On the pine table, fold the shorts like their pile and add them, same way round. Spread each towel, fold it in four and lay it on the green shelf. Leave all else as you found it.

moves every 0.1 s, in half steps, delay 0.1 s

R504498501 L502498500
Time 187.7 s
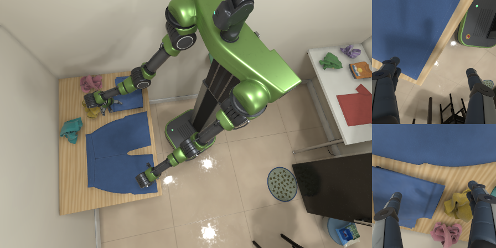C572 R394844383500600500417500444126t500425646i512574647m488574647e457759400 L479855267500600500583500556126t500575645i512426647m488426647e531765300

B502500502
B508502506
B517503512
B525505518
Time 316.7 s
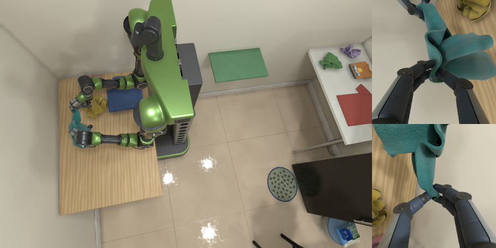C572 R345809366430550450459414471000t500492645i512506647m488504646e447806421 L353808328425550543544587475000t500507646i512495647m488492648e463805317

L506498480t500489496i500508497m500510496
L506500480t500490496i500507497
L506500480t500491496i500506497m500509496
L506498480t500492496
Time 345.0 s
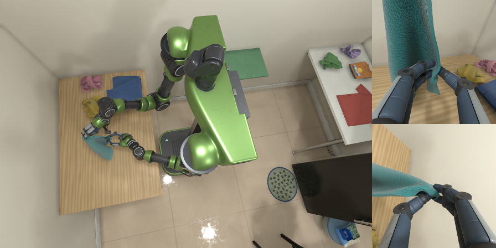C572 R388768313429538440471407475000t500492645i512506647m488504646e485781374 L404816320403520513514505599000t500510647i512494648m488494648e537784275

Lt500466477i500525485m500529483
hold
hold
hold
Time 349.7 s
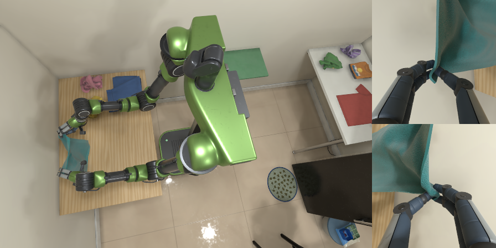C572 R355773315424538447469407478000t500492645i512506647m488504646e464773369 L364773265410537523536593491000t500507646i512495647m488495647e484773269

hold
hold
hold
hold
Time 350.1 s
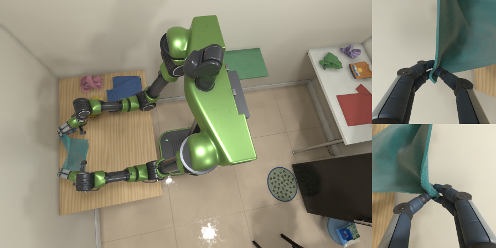C572 R355773315424538447469407478000t500492645i512506647m488504646e465773369 L364772265410537523536593491000t500507646i512495647m488495647e484773269

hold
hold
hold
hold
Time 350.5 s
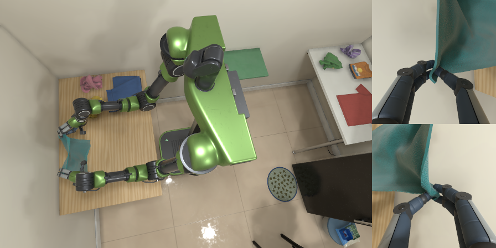C572 R355773315424538447469407478000t500492645i512506647m488504646e465773369 L364773265410537523536593491000t500507646i512495647m488495647e484773269

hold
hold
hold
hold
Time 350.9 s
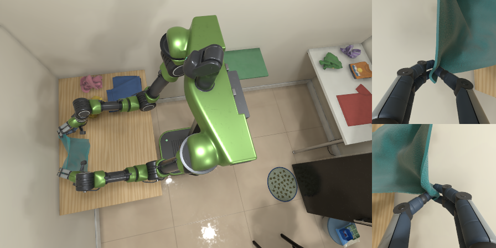C572 R355773315424538447469407478000t500492645i512506647m488504646e465773369 L364773265410537523536593491000t500507646i512495647m488495647e484773269

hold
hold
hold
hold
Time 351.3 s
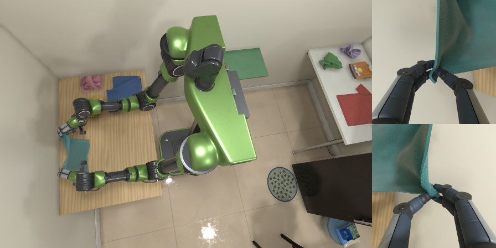C572 R355773315424538447469407478000t500492645i512506647m488504646e465773369 L364773265410537523536593491000t500507646i512495647m488495647e484773269

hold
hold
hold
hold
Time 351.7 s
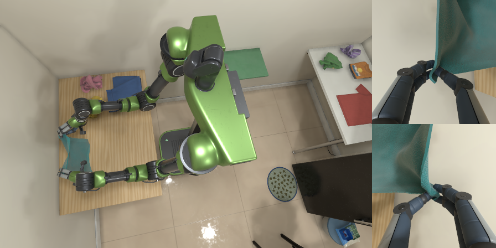C572 R355773315424538447469407478000t500492645i512506647m488504646e465773369 L364773265410537523536593491000t500507646i512495647m488495647e484773269

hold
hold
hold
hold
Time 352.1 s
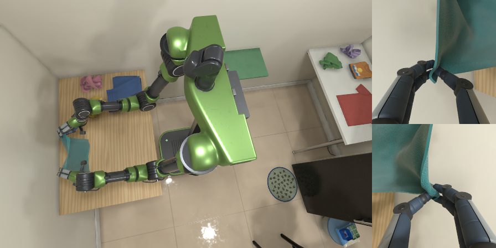C572 R355773315424538447469407478000t500492645i512506647m488504646e465773369 L364773265410537523536593491000t500507646i512495647m488495647e484773269

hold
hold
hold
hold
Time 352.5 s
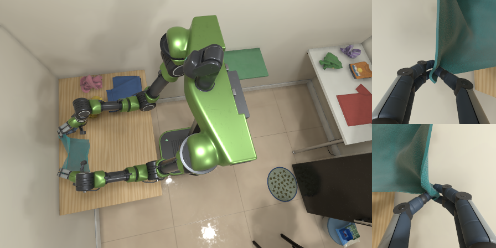C572 R355773315424538447469407478000t500492645i512506647m488504646e465773369 L364773265410537523536593491000t500507646i512495647m488495647e484773269

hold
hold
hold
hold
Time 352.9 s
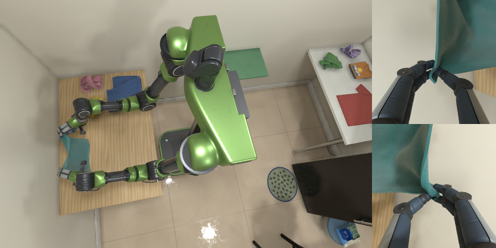C572 R355773315424538447469407478000t500492645i512506647m488504646e465773369 L364773265410537523536593491000t500507646i512495647m488495647e484773269

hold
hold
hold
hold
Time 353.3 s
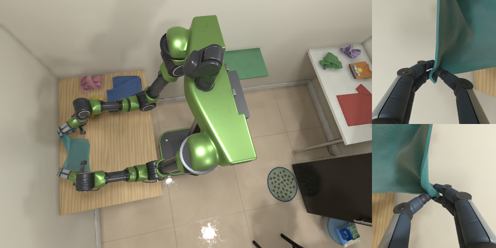C572 R355773315424538447469407478000t500492645i512506647m488504646e465773369 L364773265410537523536593491000t500507646i512495647m488495647e484773269

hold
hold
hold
R511500537500510502500 L481500538500512500500
R518500572500522502500 L462502577500522500500
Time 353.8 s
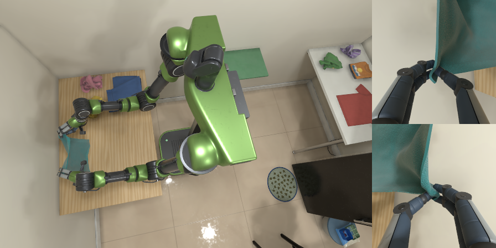C572 R355773315424538447469407478000t500492645i512506647m488504646e465773369 L364773265410537523536593491000t500507646i512495647m488495647e484773269

R526504601500532500500 L447502606500532500500
R529506608498536500500 L447506616500536500500
R535510605500538500500 L450508611500538502500
R537512597500538500500 L457512604500538502500
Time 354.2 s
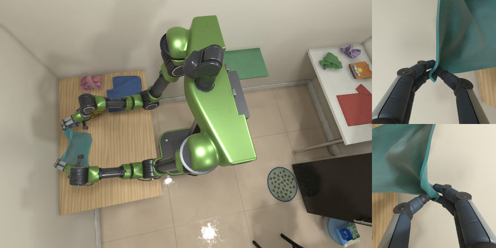C572 R357773326419538456467407481000t500492645i512506647m488504646e470776373 L358773276414537534535593487000t500507646i512495647m488495647e478770271

R541516586500540500500 L463516595500540500500
R545520575500542502500 L469520583500542500500
R547524566500544502500 L475522572500544500500
R551526555500544502500 L481526559500544500500
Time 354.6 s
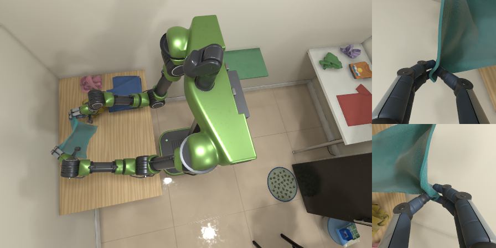C572 R363776343410538476464407490000t500492645i512506647m488504646e480780377 L350776295424537554531593479000t500507646i512495647m488495647e470765274

R553530543500546500500 L486528543500544500500
R557532530500544500500 L493532528500544500500
R562538515500534498500 L508538509498534500500
R567546497501522494500 L525546491498522498500
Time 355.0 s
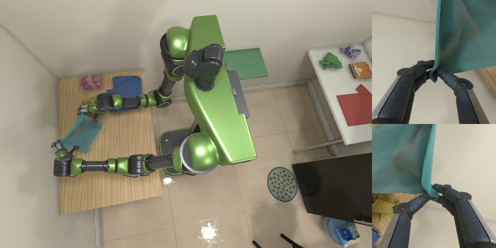C572 R371781351407537499463407499000t500492645i512506647m488504646e489783379 L347781304440537571525593472000t500507646i512495647m488495647e462758274

R573558478500510492500 L550556472496510499500
R576566463500504490500 L572568460495502497500
R579574454500502490500 L584574451
R580578452500500490500 L590576450495500497500
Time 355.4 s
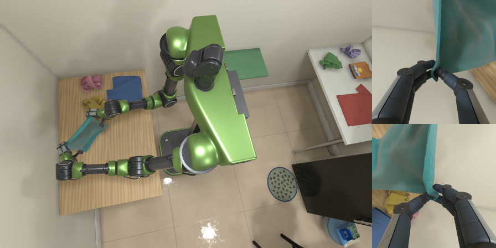C572 R380788350409540508460408503000t500492645i512506647m488504646e497784381 L351788303447538576522592469000t500507646i512495647m488496647e465760272

R579580454500500488500 L586578449495500497500
R577578455498498488500 L581578454495500497500
R575578457497498486500 L577578455495498497500
R576580459497498486500 L577578457493500497500
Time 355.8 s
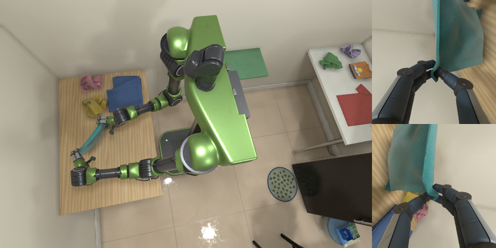C572 R392800343411545508455411503000t500492645i512506647m488504646e504785384 L365800295448541575524591467000t500507646i512495647m488496647e477769270

R576580459499500486500 L577578457493500497500
R578580459499500486500 L577578457493500497500
R578578459499498486500 L575578457495500495500
R576578459497498486500 L575578457495500495500
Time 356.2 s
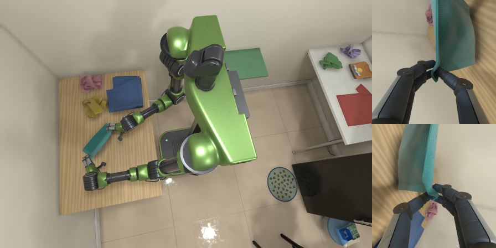C572 R405814335415552508448414504000t500492645i512506647m488504646e508785387 L378815288449544573525590464000t500507646i512495647m488496647e488775270

R576578459497498486500 L574576459495500497500
R574578459497500486500 L574576459493500497500
R576578461499500486500 L574576459493500497500
R576578461499498486500 L574574459493500497500
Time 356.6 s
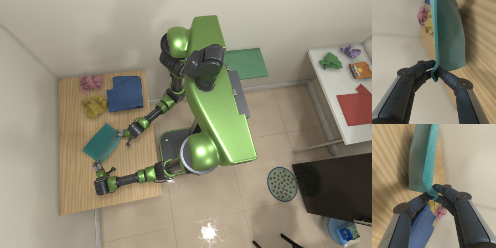C572 R417827328419558507443418505000t500492645i512506647m488504646e510785390 L390827281450547572527588461000t500507646i512495647m488496647e497779269

R574576461499498486500 L574572459495500497500
R574574461499498486500 L572572460495500497500
R572572460497498486500 L572572460495500497500
R572572462497498486500 L570570462495500497500
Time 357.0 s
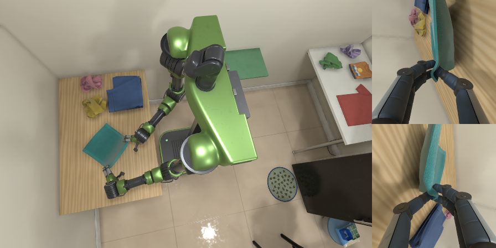C572 R428839322423563507437422505000t500492645i512506647m488504646e509785390 L402839274450550571529586459000t500507646i512495647m488496647e505781270

R572570462497500486500 L570568462495500497500
R570568462499500486500 L568566462495500497500
R568566462499500486500 L566564463495500497500
R567566465499498486500 L566562463495500497500
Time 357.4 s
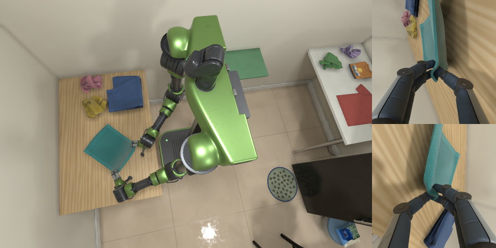C572 R439850316427568507432427505000t500492645i512506647m488504646e508785388 L412851268451553570530585457000t500507646i512495647m488496647e510783270

R565564465498498488500 L565560465495500497500
R565560465498498488500 L563558468
R563558468497498486500 L561556468496500499500
R561556468497500486500 L559554468496500499500
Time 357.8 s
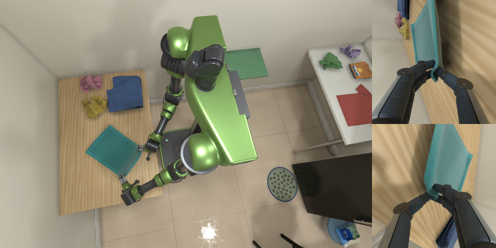C572 R449861310431572506428431506000t500492645i512506647m488504646e506785385 L423861262452555569532584456000t500507646i512495647m488496647e514783270

R557552469497500486500 L555552469495500497500
R554548471499500486500 L552546472
R539534480 L537532481
hold
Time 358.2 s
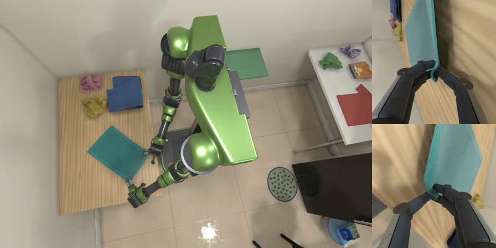C572 R458869305436577506424436506000t500492645i512506647m488504646e505784380 L432870257453556568533583454000t500507646i512495647m488496647e516784270

hold
hold
R504500501
hold
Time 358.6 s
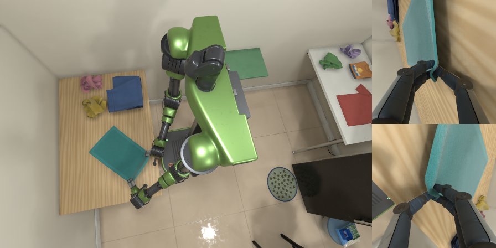C572 R461872303438578506422438506000t500492645i512506647m488504646e504784378 L434872256453557568533582454000t500507646i512495647m488496647e516784270

R502498502498498498500t500527483i500477487m500480488 Lt500472481i500521487m500524486
Rt500511493i500492494m500494495 Lt500488492i500506495m500508494
R502496502t500492500i500509499m500511500 L500496500t500509498i500489499m500489498
Rt500485501i500515500m500517501 L500494500t500516500i500483500m500483499
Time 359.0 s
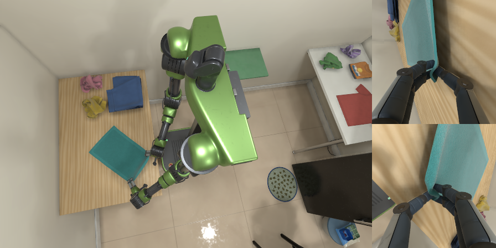C572 R461872304438578506422438506000t500492644i512507647m488505646e504784378 L434872256453557567533582454000t500507645i512495646m488495647e516784270

R502494500t500484502i500515500m500517501 Lt500518501i500483501m500482500
Rt500489501 L502494502i500489501m500488501
R506494499500500500500t500496500i500504500m500504500 L506494499t500504501i500496501m500496501
R514494499 L511494492
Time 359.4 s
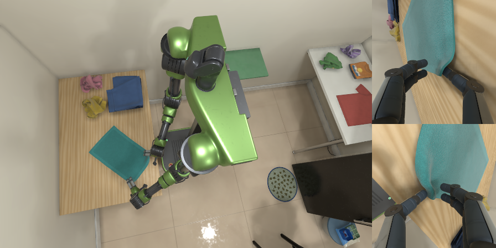C572 R461871304439579505421438506026t500478646i512521647m488521646e505784379 L434871255453557567533582454026t500522645i512479646m488480646e517784270

R524492499t500501500i500499500m500499500 L515492483t500499500i500501500
R535490499 L522490475t500499500
R538484499 L525484471
R542478498 L527476468
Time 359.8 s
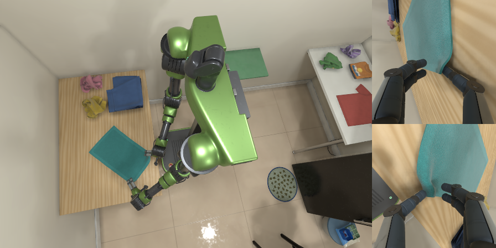C572 R464870303439579505421438506030t500476645i512523647m488523646e505784379 L435871254453557567533582454029t500524645i512477647m488478647e517784270

R540470498 L525468469
R538464499 L523462473
R533462500 L518460478
R525462501 L515462483
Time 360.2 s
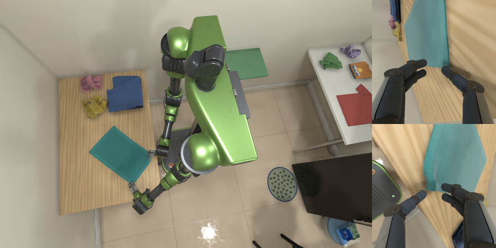C572 R471866303439579505422438506029t500477645i512522647m488522646e506785381 L440866248453557567533582454029t500523646i512478647m488478647e519784270

R516470501 L510470490
hold
hold
hold
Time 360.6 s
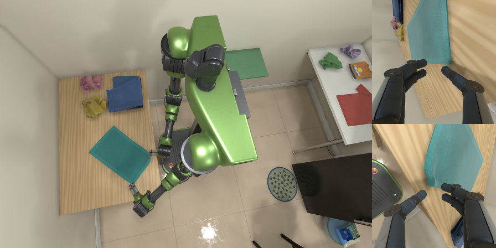C572 R474861302439579505421438506029t500477645i512522647m488522646e506785383 L441861245453557567533582454029t500523646i512478647m488478647e521784271

hold
R481492520497510496500t500492500i500508500m500508500 L502490508497490496500t500508500i500492500m500492500
R460484538495520493500 L503484514495480493500
R439478554494530489500m500506500 L504476520493470487500
R430476560491534487500 L505474524491466485500
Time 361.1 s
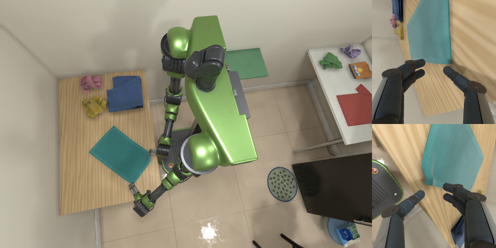C572 R471860304440580507421440510039t500471646i512527647m488527646e507785385 L441860246451558565536581454039t500529646i512473647m488473647e523784273

R427474563491536487500 L505472526491464485500
R423474564491538487500 L505472526491462485500
R421474564491540487500 L505472526493460485500
R419472565491542485500 L505472527493460483500
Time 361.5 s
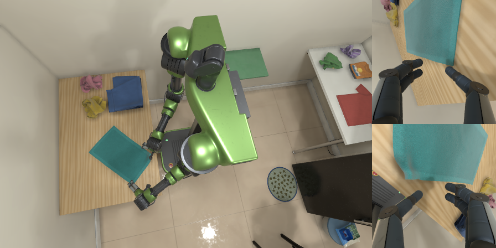C572 R460856314449585514420447528044t500469646i512530647m488529646e508785389 L442856249445566552551575459044t500531646i512470647m488470647e529785279

R418474563491542485500 L505474527492458481500
R416474561491542485500 L506474529490456481500
R415476555491544485500 L506474529490456481500
R414476549489546486500 L506476529490456481500
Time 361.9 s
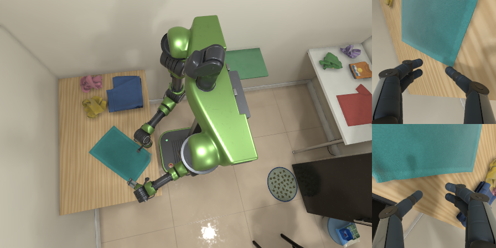C572 R447852324460590520425456548044t500469646i512530647m488530646e509785389 L442852253442573535567568469044t500531646i512470647m488470647e536784282

R417478543489546484500 L506478529490454481500
R417480536489546484500 L504480532490454481500
R418482528491546483500 L504482532490452481500
R420484517491548483500 L504484532490454481500
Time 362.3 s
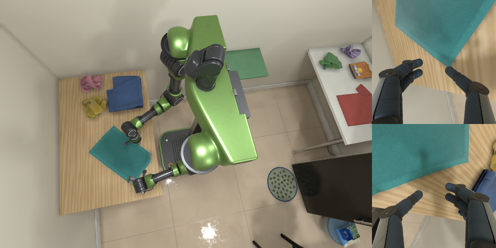C572 R434849331474594523436466569044t500469646i512530647m488530646e504785384 L443849257444581516579559484044t500531646i512470647m488470647e540784282

R422486507490548488500 L506488531494454481500
R425488500488550492500 L504488532501454482500
R426490496487550498500 L506490531505456483500
R426492494488552500500 L504492532509456482500
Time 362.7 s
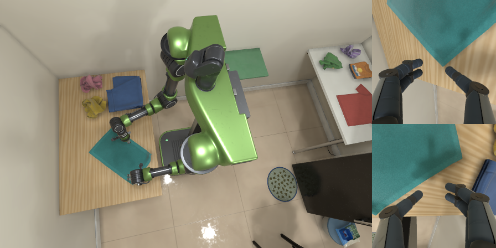C572 R421847333488597522454475585044t500469646i512530647m488530646e494784379 L443847262451587499587549504044t500531646i512470647m488470647e540784280

R427494494488550502500 L506492531509458484500
R429492493488550502500 L506494531509458484500
R431492493486550503500 L504492532509458484500
R432492495486550501500 L504494530509458484500
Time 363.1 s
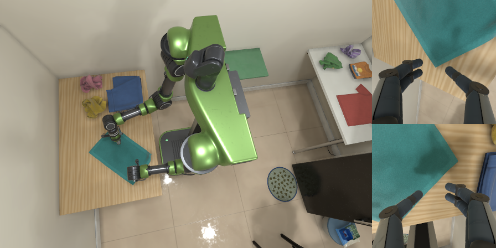C572 R409846332494598518480481596044t500469646i512530647m488530646e487782376 L444846267460591492587541527044t500531646i512470647m488470647e537784279

R434494494488548500500 L504494530509458484500
R433494492488548500500 L506494529510460486500
R437496492488546502500 L506494529508460486500
R439494491488546502500 L506496529508462486500
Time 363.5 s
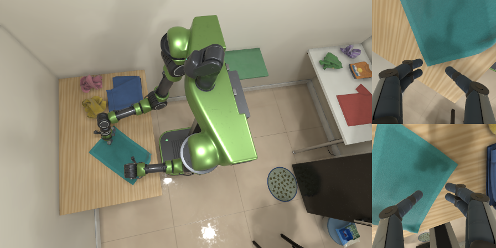C572 R399845331498599513504487599044t500469646i512530647m488530646e480780375 L445845271469594488583533546044t500531646i512470647m488470647e533784278

R442496493488544502500 L505496527508462486500
R444496493490544502500 L505496527508464486500
R446496494490542502500 L505496526508464486500
R450496493490540502500 L505498526508466486500
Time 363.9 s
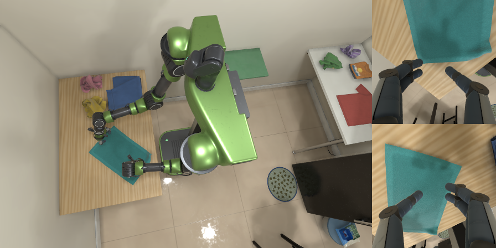C572 R389845329500600507529493596044t500469646i512530647m488530646e474778373 L446845275479597487573525564044t500531646i512470647m488470647e530785278

R452496493490538502500 L505498524508468488500
R458498494492534502500 L504498522506472491500
R471498495494524501500 L503498516505480493500
L504498509
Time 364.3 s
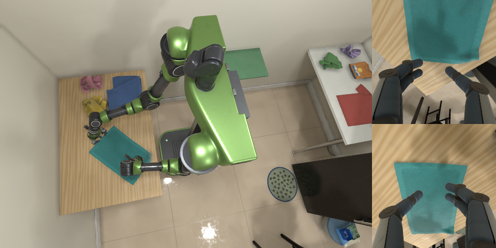C572 R381845328501600502549498587044t500469646i512530647m488530646e469776372 L446845279489599488561517577044t500531646i512470647m488470647e528785278

hold
R500498500
hold
hold
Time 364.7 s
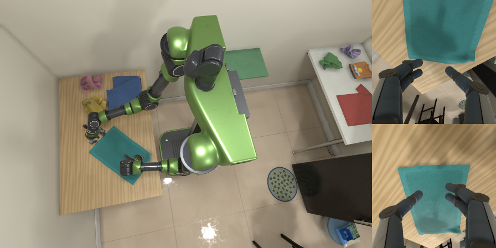C572 R378845328501600500556500583044t500469646i512530647m488530646e468775372 L447845280492599488556514582044t500531646i512470647m488470647e528785277

hold
hold
L502500500
hold
L502500500
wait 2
R502502502 L502504500
R502516502e498516498 L502516500e498518500
R502534502e498534498 L502534500e498536500
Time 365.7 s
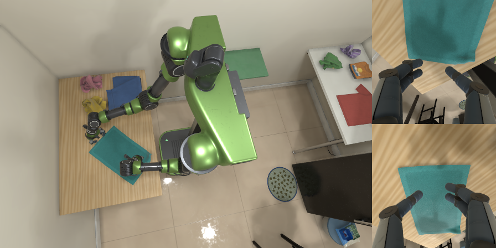C572 R378845327501600500556500583044t500469646i512530647m488530646e468775372 L447845280492599488556514582044t500531646i512470647m488470647e528785277

R502554500e496550499 L502554502e498552500
R502564500e496554499 L500564502e498558500
R500564500e496556499 L500566502e498558500
R502560500e498556498 L500560500e498558500
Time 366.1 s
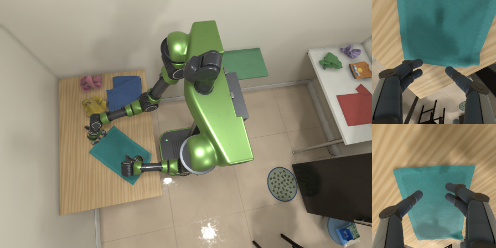C572 R378854327501600500556500583044t500469646i512530647m488530646e468781372 L447854280492599488556514582044t500531646i512470647m488470647e528791277

R502552502e498556500 L502552500e500558500
R502536502e500552500 L502536500e500552500
hold
hold
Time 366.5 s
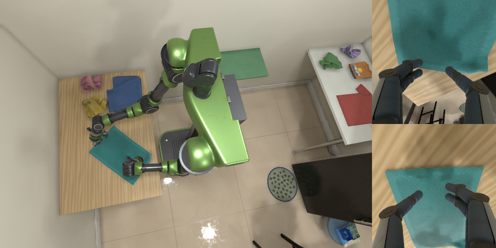C572 R378861327501600500556500583044t500469646i512530647m488530646e468791372 L447861280492599488556514582044t500531646i512470647m488470647e527800277

L502502502
hold
hold
R502500500
R502502500
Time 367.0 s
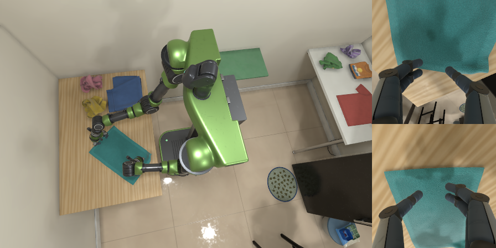C572 R378862328501600500556500583044t500469646i512530647m488530646e468793372 L447862280492599488556514582044t500531646i512470647m488470647e528802277

R502510500 L502510500504500497500
R502522500 L502522500507498495500
R502534500 L502536500513498491500
R502544500500502502500 L500542500515498491500
